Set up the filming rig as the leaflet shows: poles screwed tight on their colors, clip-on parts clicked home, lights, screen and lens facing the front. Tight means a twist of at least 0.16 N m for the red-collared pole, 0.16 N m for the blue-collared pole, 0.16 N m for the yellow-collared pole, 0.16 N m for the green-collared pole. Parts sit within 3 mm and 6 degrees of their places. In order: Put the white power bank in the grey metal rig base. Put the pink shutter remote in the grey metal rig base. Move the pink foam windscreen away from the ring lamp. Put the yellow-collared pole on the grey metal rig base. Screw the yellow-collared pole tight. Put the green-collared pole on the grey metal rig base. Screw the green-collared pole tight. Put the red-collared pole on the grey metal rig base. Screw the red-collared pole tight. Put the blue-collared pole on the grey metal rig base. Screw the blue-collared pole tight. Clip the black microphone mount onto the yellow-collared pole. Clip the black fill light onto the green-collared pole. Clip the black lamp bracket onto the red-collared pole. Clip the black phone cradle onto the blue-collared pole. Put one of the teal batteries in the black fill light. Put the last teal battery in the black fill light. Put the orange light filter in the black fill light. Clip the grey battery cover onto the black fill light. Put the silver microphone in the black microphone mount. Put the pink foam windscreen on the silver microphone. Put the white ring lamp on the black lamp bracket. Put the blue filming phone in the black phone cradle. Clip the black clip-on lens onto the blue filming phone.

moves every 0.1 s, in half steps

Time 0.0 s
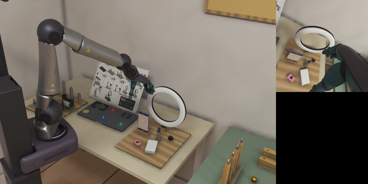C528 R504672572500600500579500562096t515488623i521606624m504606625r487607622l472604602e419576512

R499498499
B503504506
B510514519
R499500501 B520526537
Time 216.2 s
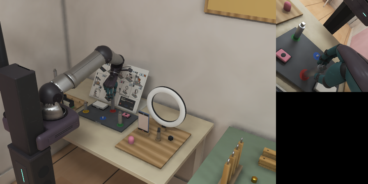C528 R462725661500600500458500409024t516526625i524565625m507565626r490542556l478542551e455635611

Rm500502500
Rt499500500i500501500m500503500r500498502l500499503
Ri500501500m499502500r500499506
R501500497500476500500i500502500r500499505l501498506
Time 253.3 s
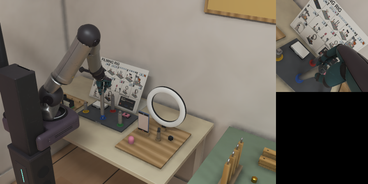C528 R448705639497600502531499595017t515528624i524559626m506561625r490543556l478541551e448590550

R499508498
R499506498
hold
hold
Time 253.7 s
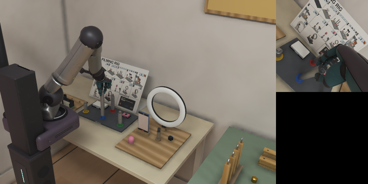C528 R448707639497600502531499595017t515528624i524559626m506561625r490543556l478541551e451592550

hold
hold
hold
R497500499
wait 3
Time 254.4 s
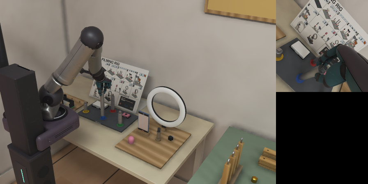C528 R448707639497600502531499595017t515528624i524559626m506561625r490543556l478541551e451593550

R498502496
R499506498
R499506498
R498504496500508500500
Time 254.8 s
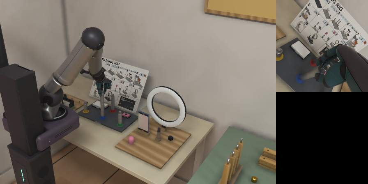C528 R448708639497600502531499595017t515528624i524559626m506561625r490543556l478541551e452593550

R498504496498544501500
R498504496498584501500
R498504496500618500500
R498504496499634498500e502514609
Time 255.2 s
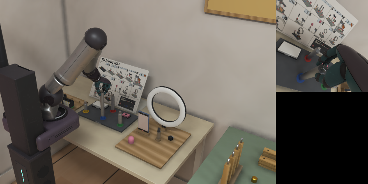C528 R448708639497600503572500569017t515528624i524559625m506561625r490543556l478541551e454595555

R498502496499640498500
R497502495499642498500
R495502496499642498500m500494498e493538625
R495502496497642499500
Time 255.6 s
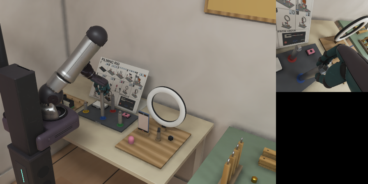C528 R448708639501600505600500493017t514528624i524559625m506561625r490543556l478541551e453599575

R495504496497642499500
R494504496497644499500
R494502496498644501500
R494502496498640501500
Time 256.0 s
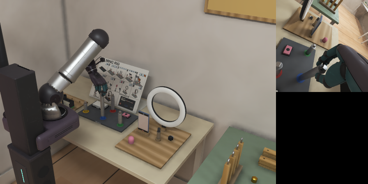C528 R448708639504600502569499427017t514529624i524559626m506561625r490543556l478541551e453607589

R495502498498604501500e516540528
R495504498498558501500t503516496i497488496
Rt501507498i499495498m500497499
Rt500499500i500501500m500501500
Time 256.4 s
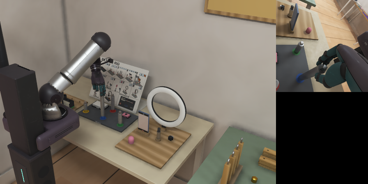C528 R448708639504600500529499404018t515528624i525560626m506562625r490543556l478541551e455611593

Rt499497500i500502500m500503500
Rt499495500i500504500m500505500
hold
R499498498t500499500
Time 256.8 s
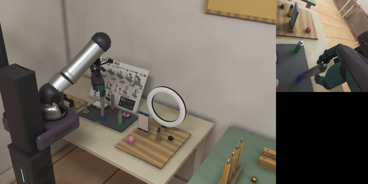C528 R447708639504600500529499404027t515524624i525565626m506567625r490543556l478541551e455612593

Rt500501500
R501498497500498500500i499500500
R502496499499464503500
R504494498499418507500
R502492499499380507500
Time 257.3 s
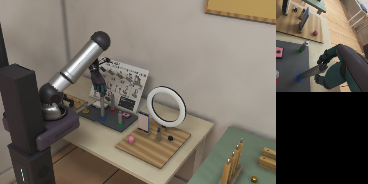C528 R448708639501600500554500416026t515525624i524565626m506567625r490543556l478541551e455610592

R502494499498364505500
R500496500498360501500i500503500m500501500r500499501l500499501
R499498498500358500500r500499502l500498502e502458425
R499498498502358499500t500501500r500498506l501498505
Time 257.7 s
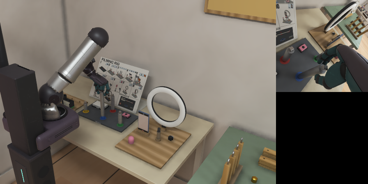C528 R448707640499600499599501484028t515525624i524568626m506568625r490542557l478540552e454603582

R498498496502358499500r500499505l501499504
R496498497502358499500r500499503e515472380
R496500497500360500500t500503500i500495499m500496500r500499505l500500505
R498498496501368502500t500510500i500493499m500495500l500500504
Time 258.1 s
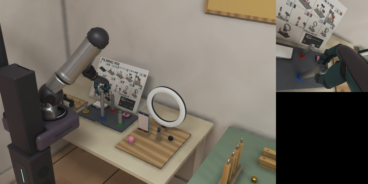C528 R448708640500600498577501563024t515527624i524565625m506566625r490540564l479539558e456597563

R498498496503378501500m500495500e510500393
R498496496503396501500t500498500i500496500m500499500
R501498497504434500500t500502499i499500500m500498499
Rt500510497i499497499m500494498r500500499l500500499
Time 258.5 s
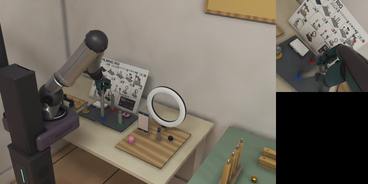C528 R447707639501600499535501594020t515528625i524562625m506565626r490540566l478539559e456596549

Rt501519495i498493498m499491497r500500497l501500497
R500498500501498502500t501522493i499491497m499490496
Rt501521493r500500497l501501497
Ri499491497m500490496r500500497l501500498
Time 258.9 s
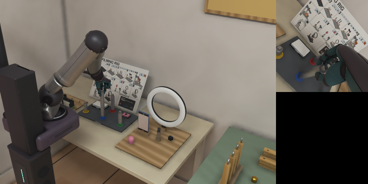C528 R447708639500600500531500595017t516531624i524561625m506564625r490540562l479539556e456596548

Rl500500498
R500498500500502500500r500500497l500500498
R500498500500530500500e509508509
R502498499500568500500r500501497l500501498
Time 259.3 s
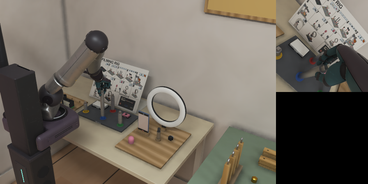C528 R447708639500600499539501592016t515531624i524561625m506564625r490540559l479540554e456597549

R502498499500602500500
R502498499502624499500e494504602
R502498499501636497500r499501499l500501499
R502498499499640498500
